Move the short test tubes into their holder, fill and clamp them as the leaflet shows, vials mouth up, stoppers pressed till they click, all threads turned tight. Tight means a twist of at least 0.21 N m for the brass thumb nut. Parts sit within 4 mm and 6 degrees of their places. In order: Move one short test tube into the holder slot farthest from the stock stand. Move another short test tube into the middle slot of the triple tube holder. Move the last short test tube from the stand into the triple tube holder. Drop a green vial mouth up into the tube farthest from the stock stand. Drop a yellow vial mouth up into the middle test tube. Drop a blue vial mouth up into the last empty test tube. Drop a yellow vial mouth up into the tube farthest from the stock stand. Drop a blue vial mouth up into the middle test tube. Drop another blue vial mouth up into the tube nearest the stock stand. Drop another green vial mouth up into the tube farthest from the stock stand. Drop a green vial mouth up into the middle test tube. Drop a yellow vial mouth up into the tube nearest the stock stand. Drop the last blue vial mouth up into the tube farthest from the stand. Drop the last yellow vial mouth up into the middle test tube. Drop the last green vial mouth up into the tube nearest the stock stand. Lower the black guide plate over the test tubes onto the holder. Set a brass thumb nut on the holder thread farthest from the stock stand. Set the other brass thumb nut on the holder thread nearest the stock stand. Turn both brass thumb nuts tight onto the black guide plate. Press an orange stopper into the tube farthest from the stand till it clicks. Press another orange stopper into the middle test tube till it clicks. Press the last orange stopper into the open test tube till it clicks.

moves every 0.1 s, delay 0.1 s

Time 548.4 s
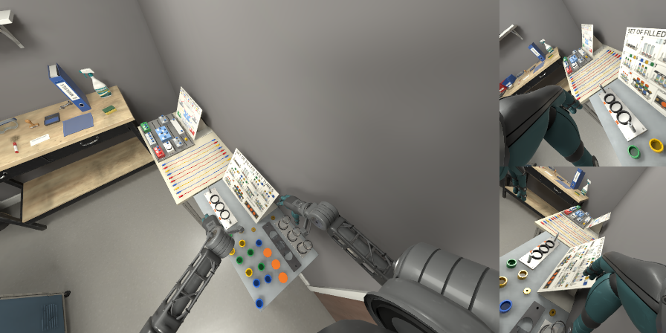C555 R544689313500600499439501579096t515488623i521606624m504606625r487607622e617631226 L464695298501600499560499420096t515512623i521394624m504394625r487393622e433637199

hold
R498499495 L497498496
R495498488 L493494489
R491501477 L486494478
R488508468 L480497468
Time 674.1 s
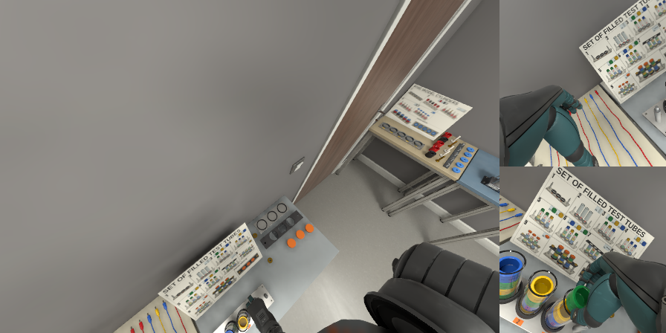C556 R506725222500600499439501579033t515521624i524569626m507570625r490544555e603637217 L438704162501600500560499420096t515512623i521394624m504394625r487393622e405581122

R500505500t500499500i500501500m500501500
Rt500497500i500503500m500503500
R500500500t500495500i500505500m500506500
R500495500t500493500i500509500m500509501r500498504
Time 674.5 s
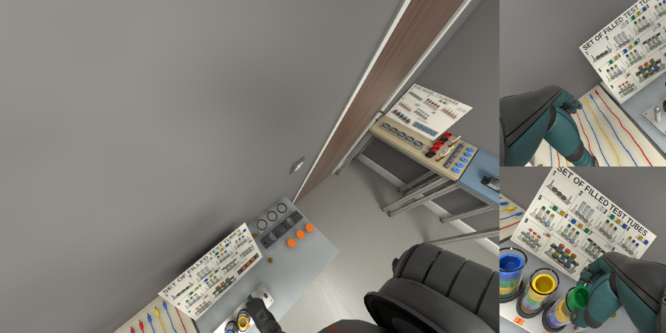C556 R506727222500600499439501579038t515519624i524572626m506572624r490544555e602637217 L438704162501600500560499420096t515512623i521394624m504394625r487393622e405581122

R500490500t500496500i500507500m500508501r500499505
R501489500t500499500i499504500m500503501r500499505
R501491500i499500500r500499505
R500495500m500499500r500499505
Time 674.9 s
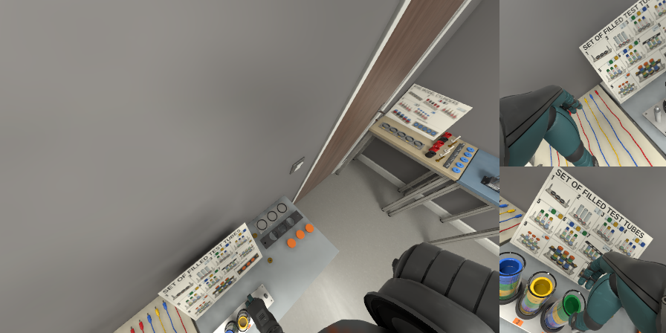C556 R506723222500600499439501579050t515514625i524579626m507580626r490542561e603636216 L438704162501600500560499420096t515512623i521394624m504394625r487393622e405581122

R499498500r500499504
hold
Rr500499501
hold
Rt500497501i500504501m500501500r500499501
Rt500489501i500513501m499508501r500498513
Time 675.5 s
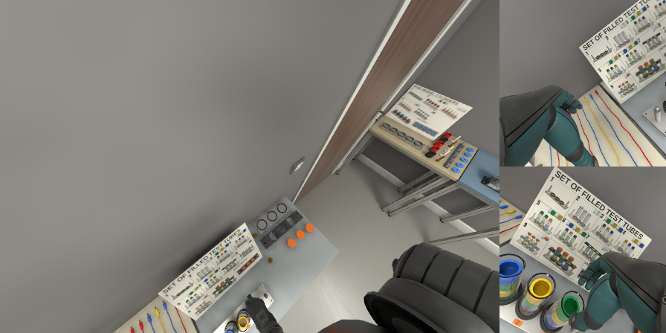C556 R506722222500600499439501579049t515515625i523579626m507579626r490540566e604636216 L438704162501600500560499420096t515512623i521394624m504394625r487393622e405581122

Rt500480500i498518500m499518501r499511539
Rt500478498i498521498m498523500r498547553
Rt500484497i498515497m498518498r498564539
Rr499548516
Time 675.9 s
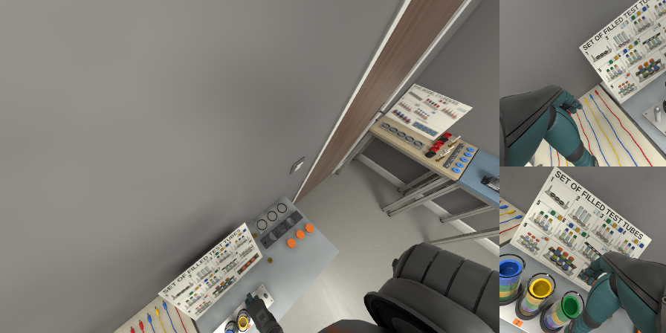C556 R506722222500600499439501579087t515495625i522598626m505597627r489552607e604636216 L438704162501600500560499420096t515512623i521394624m504394625r487393622e405581122

Rr500526500
Rm500501500r500511498
hold
hold
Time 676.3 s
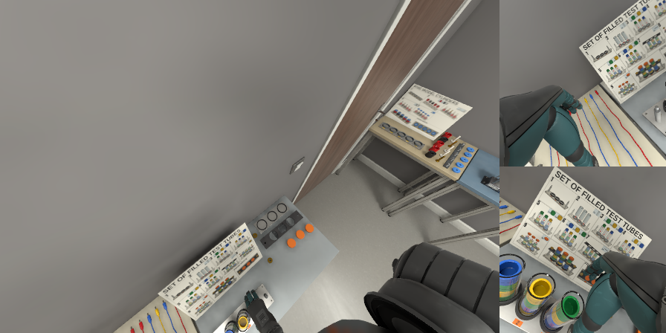C556 R506722222500600499439501579096t515488623i521606624m504606625r488605622e604636216 L438704162501600500560499420096t515512623i521394624m504394625r487393622e405581122

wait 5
R501499501t500502501i500498501m500498500r500498500
R503496506t500517501i500483501m500488500r500487500
R507495514i500484501m500488500
R512501525t500512500i500488500m500488500r500488500
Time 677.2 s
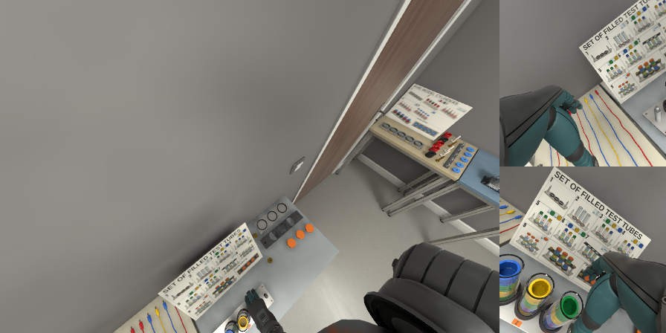C556 R506721223500600499439501579094t515492624i521601626m504602625r488603621e605636217 L438704162501600500560499420096t515512623i521394624m504394625r487393622e405581122

R517509535t500503500i500501500m500497500r500493500
R519514542t500509500i500495500m500494500r500496500e514501527
R521516545t500501500i500499500m500497500e513501530
R522517546t500499500e512500529
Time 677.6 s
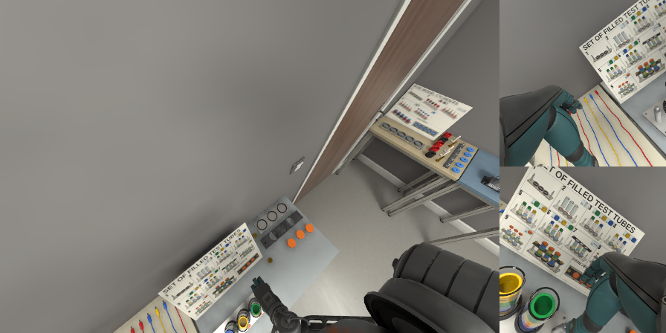C556 R513724237500600499439501579070t515506624i521590626m504592625r488590621e610636225 L438704162501600500560499420096t515512623i521394624m504394625r487393622e405581122

R522517545e511499527
R522517545e509499527
R521517545501500500500e508498527
R521517545
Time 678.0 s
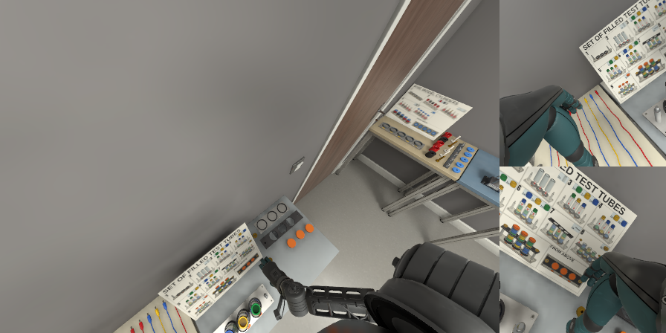C556 R522732256500600499439501579069t515505624i521589625m504589625r488590621e615635237 L438704162501600500560499420096t515512623i521394624m504394625r487393622e405581122

R522517545
R522517545
R521517546
R521517546
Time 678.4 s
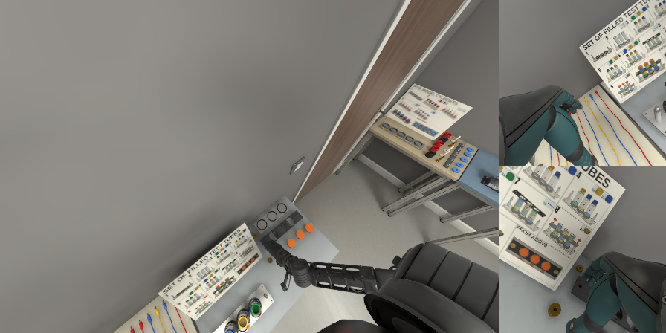C556 R532739276500600499439501579069t515505624i521589625m504589625r488590621e617634247 L438704162501600500560499420096t515512623i521394624m504394625r487393622e405581122

R522517545500500499500
R522517545e496499525
R521517544e495500524
R519515540e494501519
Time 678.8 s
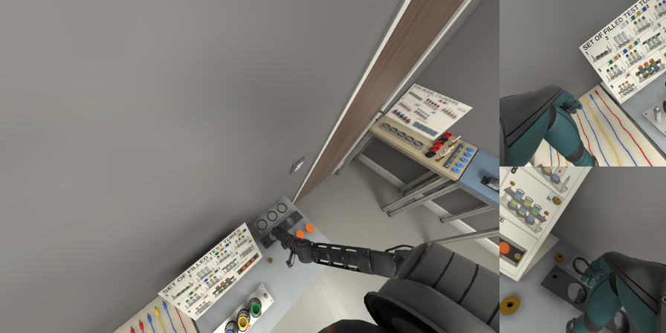C556 R541747295501600499439501579069t515505624i521589625m504589625r488590621e616634257 L438704162501600500560499420096t515512623i521394624m504394625r487393622e405581122

R516513534e493502515
R512509525e494501511
R508506517e495501507
R504503507e497501503
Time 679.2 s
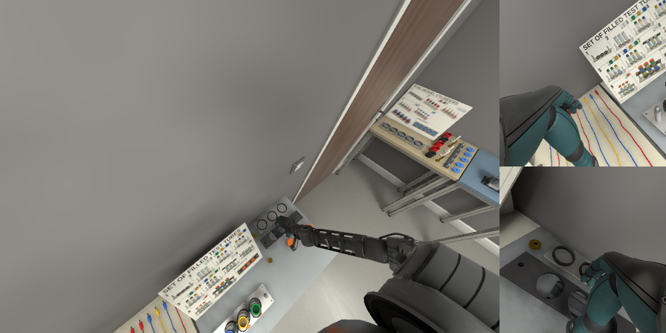C556 R548752311501600499439501579069t515505624i521589625m504589625r488590621e613635265 L438704162501600500560499420096t515512623i521394624m504394625r487393622e405581122

R501501502e499501500
R500500500e500500499
hold
R500501500
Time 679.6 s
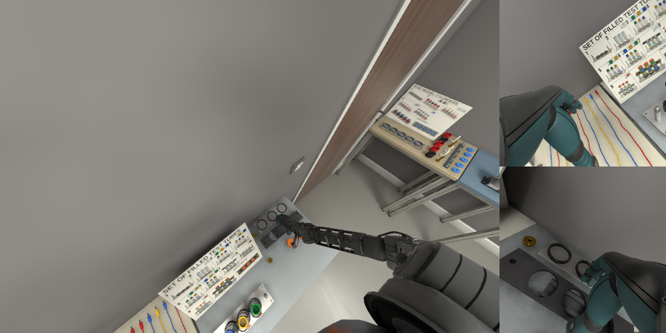C556 R549753312501600499439501579069t515505624i521589625m504589625r488590621e613635265 L438704162501600500560499420096t515512623i521394624m504394625r487393622e405581122

R500505500
R500510500
R500512500
R500512500t500505500i500495500m500495500r500495500
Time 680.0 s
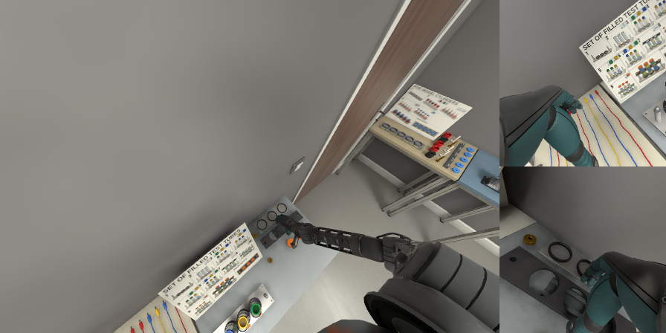C556 R549756313501600499439501579069t515505624i521589625m504589625r488590621e611636264 L438704162501600500560499420096t515512623i521394624m504394625r487393622e405581122

R500509500
R500505500t500505500m500495500r500495500
R500502500t500505500i500495500m500495500r500495500
Rm500495500r500495500
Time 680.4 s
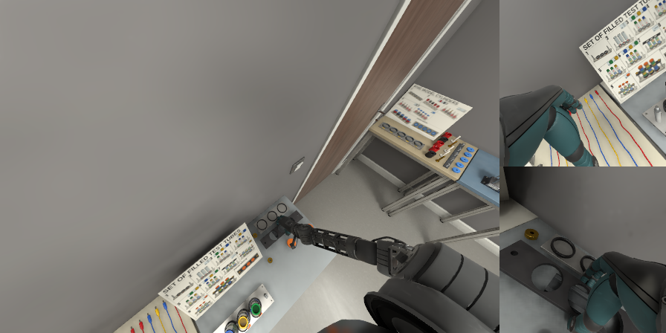C556 R549759313501600499439501579060t515510624i521585625m504584625r488585621e607639262 L438704162501600500560499420096t515512623i521394624m504394625r487393622e405581122

Rt500499500i501500500m499500500r500495500
Rt501514499i500494500m500498500r500498500
Rt502528496i500487499m500494499r500497500
Rt503538491i499480497m501490498r500496500
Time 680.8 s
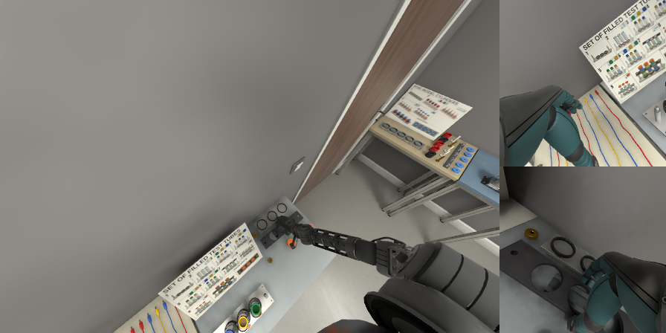C556 R549760313501600499439501579057t515510624i521582626m504583625r488581621e607639262 L438704162501600500560499420096t515512623i521394624m504394625r487393622e405581122

Rt502535492m500489498
R500499500t502536490i499478496m500487497r500495499
R500491499
R501483495r501495499
